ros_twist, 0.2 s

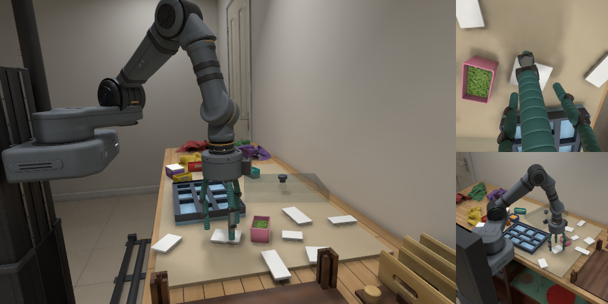R 454 -140 47, 1 0 -100, -77 -64 0, 81. Base. Camera 355 -786 396, 17 96 -23, 98 -18 -3

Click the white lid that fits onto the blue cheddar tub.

twist: {linear: {x: 0.005, y: 0.002, z: -0.058}, angular: {x: -0.02, y: 0.01, z: -0.02}}
gripper: {position: 0.081}
cmd_vel: {linear: {x: 0.000, y: 0.000}, angular: {z: 0.00}}
